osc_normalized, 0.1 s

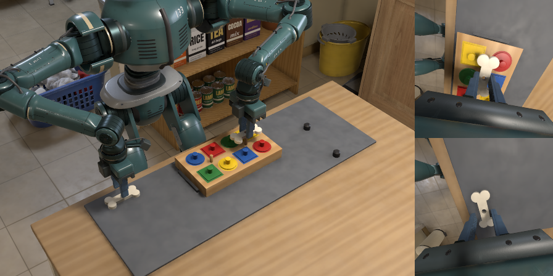R 394 -323 48, 0 0 -100, 100 2 0, 33. L 448 71 95, 0 0 -100, 100 1 0, 21. Base. Camera 1353 -683 1073, -63 43 -65, 57 82 -2

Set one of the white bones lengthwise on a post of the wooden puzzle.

[0.000, 0.000, 0.000, 0.000, 0.000, 0.000, 0.41, 0.000, 0.000, 0.000, 0.000, 0.000, 0.000, 0.79, 0.000, 0.000, 0.000]
